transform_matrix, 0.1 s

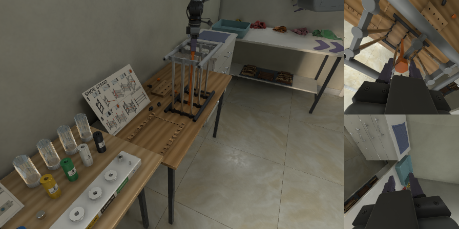R 520 -253 468, 67 55 -50, 37 34 87, 40. L -85 888 417, -1 1 -100, 97 -22 -1, 45. Base. Camera -1233 1276 862, 76 -18 -62, -22 -98 0
right matrix: -0.642 0.368 0.672 0.520 0.766 0.338 0.547 -0.253 -0.025 0.866 -0.499 0.468; gripper: 0.040
left matrix: 0.225 0.974 -0.008 -0.085 0.974 -0.225 0.007 0.888 0.005 -0.009 -1.000 0.417; gripper: 0.045
base: 0.000 0.000 0.000

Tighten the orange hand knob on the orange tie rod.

right matrix: -0.643 0.368 0.672 0.520 0.766 0.338 0.547 -0.253 -0.025 0.866 -0.499 0.468
left matrix: -0.268 0.963 -0.009 -0.086 0.963 0.268 0.003 0.887 0.005 -0.008 -1.000 0.417
